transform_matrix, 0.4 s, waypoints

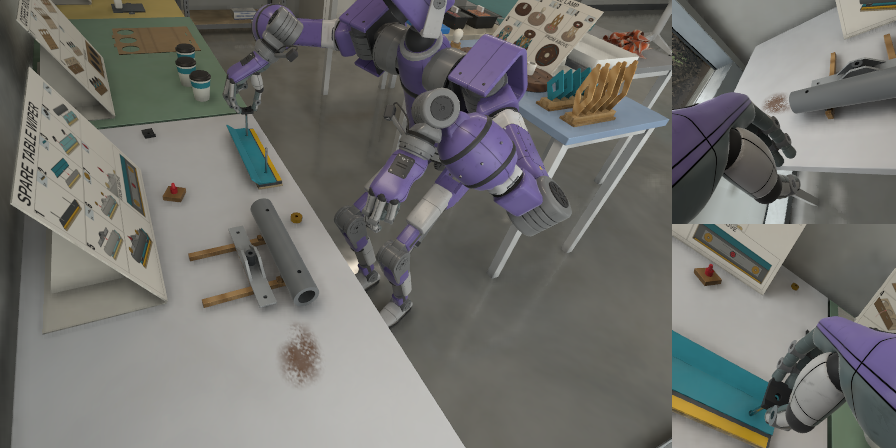R 457 -258 883, 0 0 -100, 93 -37 0, 27, tips 14 22 125, 24 63 125, 6 65 125, -10 43 55. L 500 272 903, 0 -1 -100, -96 -27 0, 18, tips 15 -30 124, 24 -63 126, 6 -63 126, -10 -40 66. Base. Camera 1017 644 1428, -55 -51 -66, -74 66 11
right matrix: 0.366 0.931 0.002 0.457 0.931 -0.366 0.001 -0.258 0.002 0.002 -1.000 0.883; gripper: 0.027; thumb: 0.014 0.022 0.125; index: 0.024 0.063 0.125; middle: 0.006 0.065 0.125; ring: -0.010 0.043 0.055
left matrix: 0.267 -0.964 0.004 0.500 -0.964 -0.267 -0.007 0.272 0.008 -0.002 -1.000 0.903; gripper: 0.018; thumb: 0.015 -0.030 0.124; index: 0.024 -0.063 0.126; middle: 0.006 -0.063 0.126; ring: -0.010 -0.040 0.066
base: 0.000 0.000 0.000

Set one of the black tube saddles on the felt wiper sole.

right matrix: 0.365 0.931 0.002 0.457 0.931 -0.365 0.001 -0.258 0.002 0.001 -1.000 0.874; gripper: 0.012; thumb: 0.016 0.042 0.120; index: 0.023 0.054 0.123; middle: 0.006 0.055 0.121
left index: 0.024 -0.063 0.125; ring: -0.010 -0.040 0.065
